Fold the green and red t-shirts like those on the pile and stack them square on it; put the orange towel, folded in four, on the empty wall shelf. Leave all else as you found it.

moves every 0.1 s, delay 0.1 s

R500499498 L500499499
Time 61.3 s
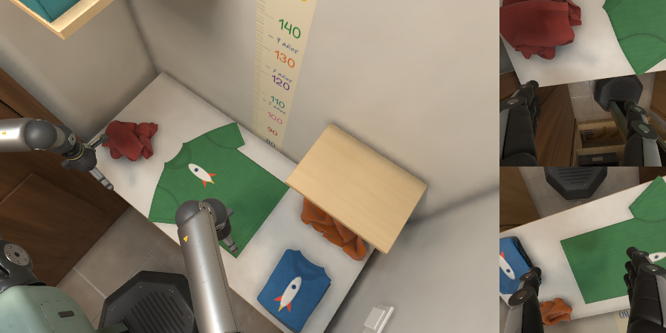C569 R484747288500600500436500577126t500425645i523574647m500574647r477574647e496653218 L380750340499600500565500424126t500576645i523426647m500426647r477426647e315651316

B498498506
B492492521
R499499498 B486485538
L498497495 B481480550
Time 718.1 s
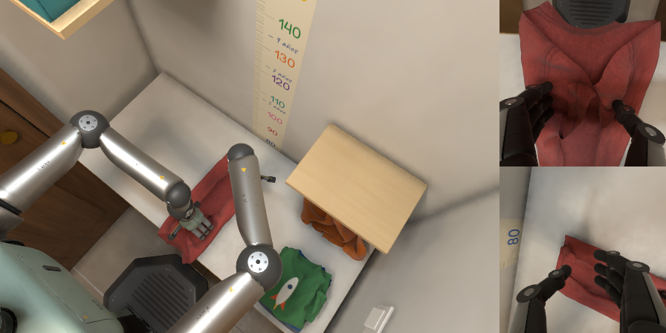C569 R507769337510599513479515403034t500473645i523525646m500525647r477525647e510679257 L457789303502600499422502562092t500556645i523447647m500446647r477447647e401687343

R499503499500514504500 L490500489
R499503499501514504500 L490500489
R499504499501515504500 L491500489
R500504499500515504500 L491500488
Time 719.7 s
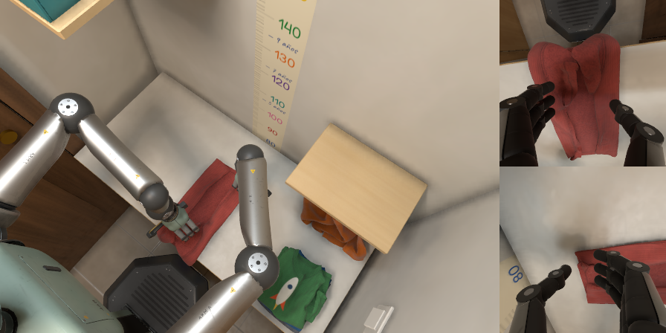C569 R507774337503599511434510425034t500473645i523525646m500525647r477525647e509685258 L449774304508600503438503578084t500551645i523450647m500449647r477449647e396673347

L504493529504517497500t500497500i500505500m500505500r500505500
L506496526504516497500t500496500i500505500m500505500r500505500
L508497524504516498500t500494500i500505500m500505500r500505500
L510499522504517500500t500491500i500505500m500505500r500505500e497493501
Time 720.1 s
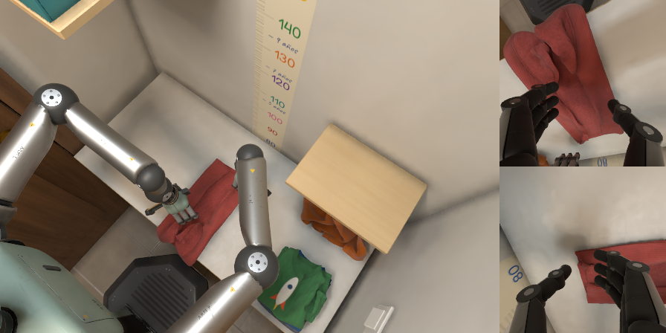C569 R507774337503599511434510425034t500473645i523525646m500525647r477525647e509685258 L451771317513599505459500591075t500548645i523456647m500456647r477455647e388669351

L511500522504518501500i500505500m500505500r500505500e503493498
L511499522503517501500t500498500i500505500m500505500r500505500
L511499522503517501500t500497500i500505500m500505500r500505500
L512499522504517500500t500496500i500505500m500505500r500505500
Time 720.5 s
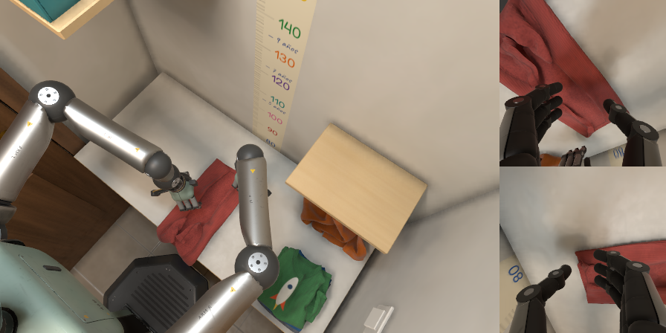C569 R507774337503599511434510425034t500473645i523525646m500525647r477525647e509685258 L456771327513599507485495599062t500542645i523462647m500461647r477461647e388666351

L512499522504517500500i500505500m500505500r500505500
L514499522504517500500t500495500i500505500m500505500r500505500
L515499521504517501500t500495500i500504500m500505500r500505500
L515500521503517501500t500495500i500505500m500505500r500505500
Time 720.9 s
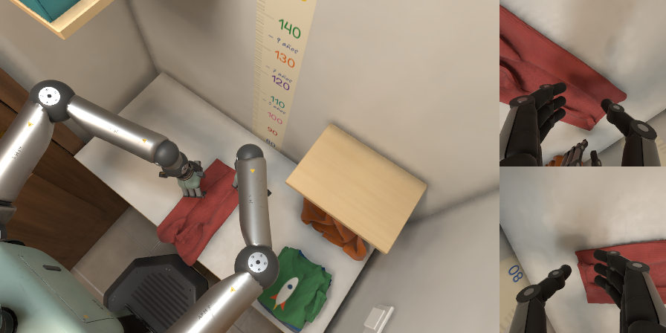C569 R507774337503599511434510425034t500473645i523525646m500525647r477525647e509685258 L462771338514599509511490599053t500537646i523467647m500467647r477466647e389665350

R499500499 L516501521501517501500t500494500r500504500e512498494
R499502499499500501500 L517503521500517502500t500496499
R498504500499499502500 L517506521499517503500t500490498i500505499m500505499r500505499
R498505500499499502500 L517509521499517503500t500497500i500503500m500503500r500503500
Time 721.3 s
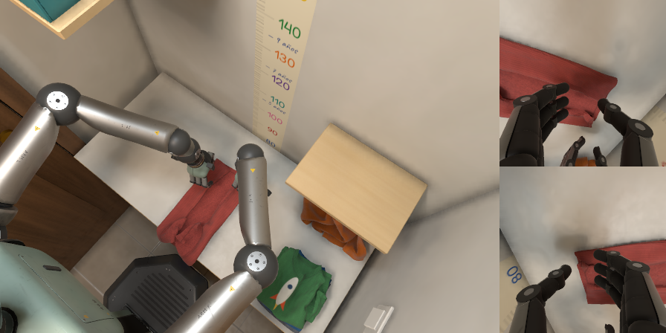C569 R507774337502599510434509425034t500473645i523525646m500525647r477525647e509686258 L469772347513599506537490592043t500532645i523471647m500471647r477471647e394664347

R498507500499499502500 L517510522499517502500t500499500i500501500m500501500r500501500
R498507500499499502500 L516511521499517502500t500495499i500503500m500503500r500503500
R498506500 L514509518500514502500t500499500i500501500m500501500r500501500
R498504499 L510507512500510501500t500494498i500503499m500503499r500503499e518516489
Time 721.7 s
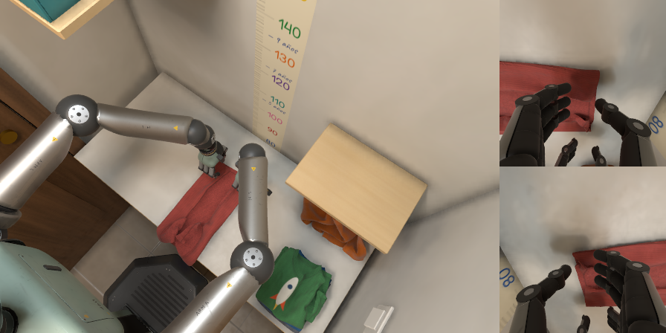C569 R507778337499600509435506424034t500473645i523525646m500525647r477525647e507687260 L477777357510600500559494580035t500527644i523474647m500474647r477474647e403668342

R498501498500500500500 L505503505500505500500t500500501i500501500m500501500r500501500e509514494
L500500501i500500501
Lt500502501i500499501
hold
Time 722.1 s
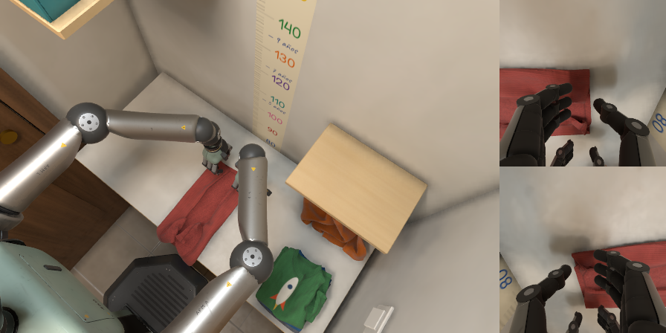C569 R507779337498600509435506424034t500473645i523525646m500525647r477525647e506688260 L479779359509600499565495576033t500526645i523475647m500475646r477475646e408672340

hold
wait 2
R499499499 L498499499
hold
hold
